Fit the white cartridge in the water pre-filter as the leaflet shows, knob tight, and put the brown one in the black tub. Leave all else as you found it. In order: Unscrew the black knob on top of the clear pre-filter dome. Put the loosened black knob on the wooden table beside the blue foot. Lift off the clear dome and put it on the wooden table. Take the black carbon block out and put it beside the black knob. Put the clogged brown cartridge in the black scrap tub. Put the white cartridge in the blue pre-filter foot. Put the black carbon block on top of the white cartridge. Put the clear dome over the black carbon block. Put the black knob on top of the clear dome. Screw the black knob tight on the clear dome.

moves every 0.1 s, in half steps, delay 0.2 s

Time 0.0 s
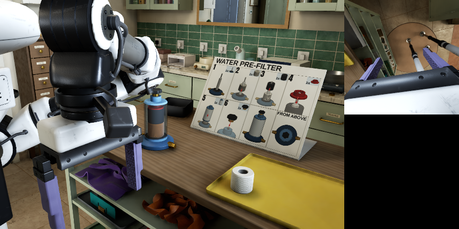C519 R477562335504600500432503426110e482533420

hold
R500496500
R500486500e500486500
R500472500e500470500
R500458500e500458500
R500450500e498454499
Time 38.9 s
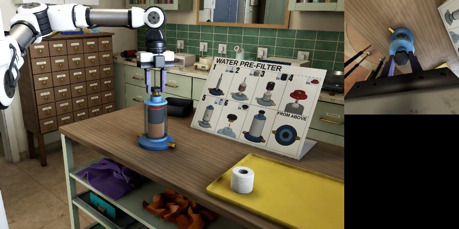C519 R488563491500600500589500546037e397508490

R500490500500476500500
hold
hold
hold
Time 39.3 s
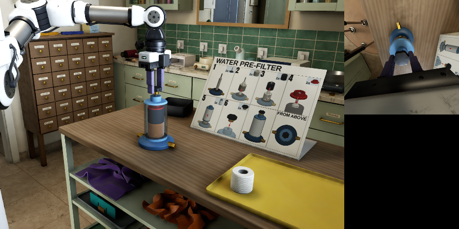C519 R488562491500600500557500582037e397504489

R505484497500504500500
R512472492500510500500
R522478482500520500500
R534492474500530500500
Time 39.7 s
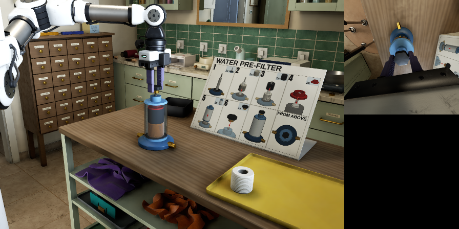C519 R488561491500600500558500582037e398503488

R541504472500534500500
R542510470500534500500
R541528469500534500500e542526508
R539548467500534500500
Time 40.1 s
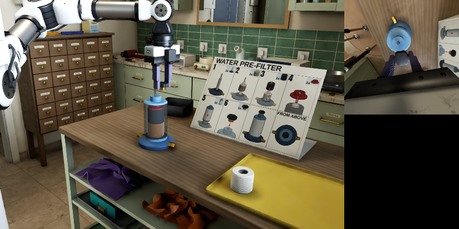C519 R495558486500600500572500569037e404503488

R534572471500532500500
R529588474500528500500
R527596476500524497500
R526596475500524497500
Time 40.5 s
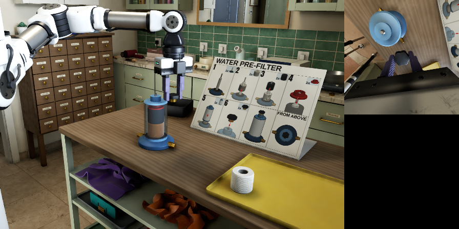C519 R503568479499600500587500549037e413509490

R526596475500524500500
R525590476500522500500
R521574481500518500500
R514552486501514498500
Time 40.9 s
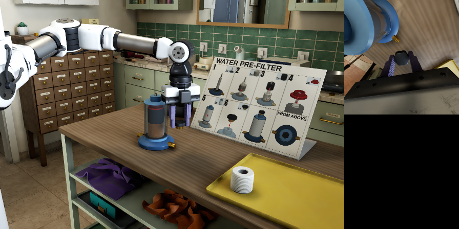C519 R509589474500600500595500532037e420520492

R508526493
R501508498
hold
hold
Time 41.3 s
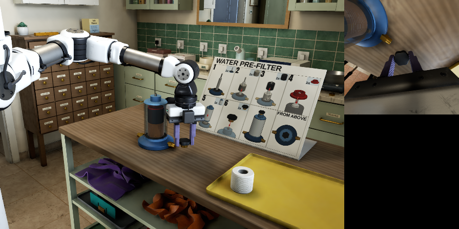C519 R512601471500600501598500522037e425526491

R500516500
R502532501
R502534501
R500524500
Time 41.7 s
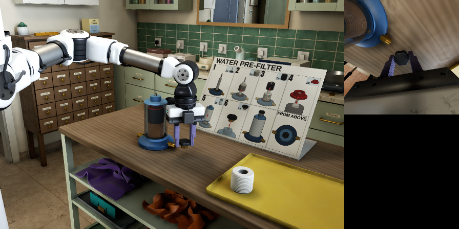C519 R512602471500600501597500522037e425527492

R500512500
R500504500
hold
hold
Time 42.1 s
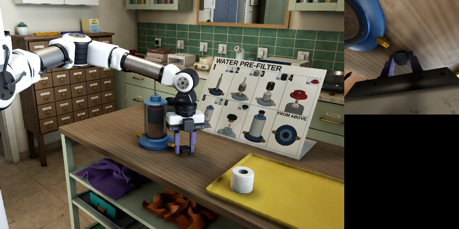C519 R512607471500600501597500522037e426529492

R500504500499500502525
hold
hold
hold
hold
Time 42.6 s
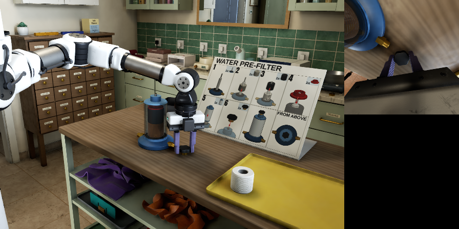C519 R512607471500600500597500522045e426530492

hold
R499484502
R497454500501502498500
R487428500506506499540e482466500
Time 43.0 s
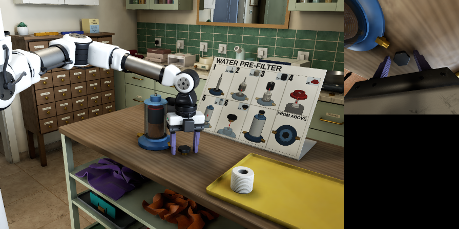C519 R512607471500600500597500522062e426530492

R473412499512512502540e476450498
R457406496516520503540
R447406496520526504540
R443414503525526505537
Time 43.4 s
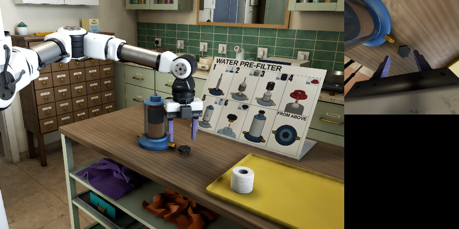C519 R509594471500600504598499518062e422522492

R446424513526528503500e451458494
R454436525526528500500e446484500
R460448537524528499500e444484499
R466456545525528497500e443492500
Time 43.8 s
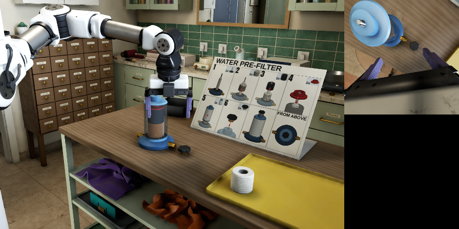C519 R498575472501598522600500498110e412509490

R471464551525528497500e441514506
R476472555524528496500e441516503
R480478553522524495500
R487486538517516495500
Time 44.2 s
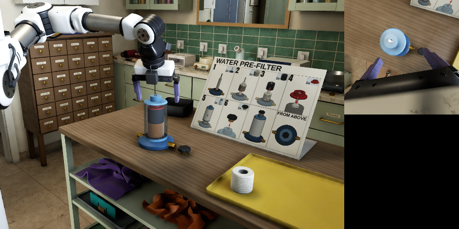C519 R490565481509592538597500477110e400508491

R495494516507508498500
hold
hold
hold
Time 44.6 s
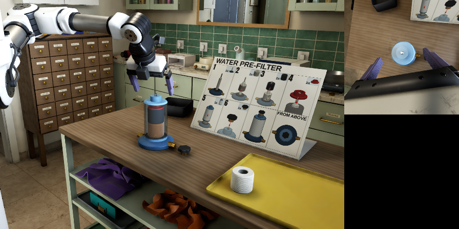C519 R487562489518587547594500465110e391509490

R504528508500500500488
R507556516
R508568519
R507564516
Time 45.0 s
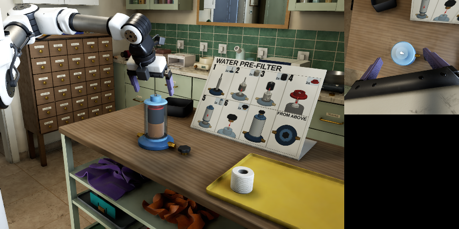C519 R487564489518587547593500464110e391510490

R506552512
R505538507
R502520504
R499508502
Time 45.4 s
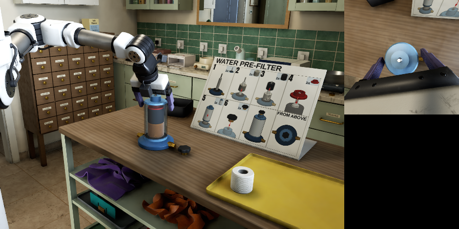C519 R489577493517587547593500464098e393516492

hold
hold
R500498500500500500460
R500500500500500500460
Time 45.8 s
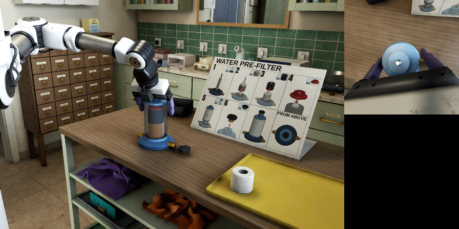C519 R489580493518587547593500464098e393518493

R500500500500500500460
hold
R500500500500500500460
R500500500500500500460
R500494500500500500490
R500470500500500500490
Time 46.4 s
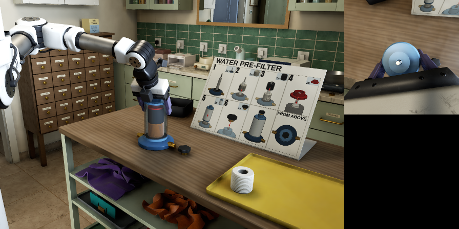C519 R489580493518587547593500464079e393518493

R500442500500500500490
R500422500
R500412500
R500410500
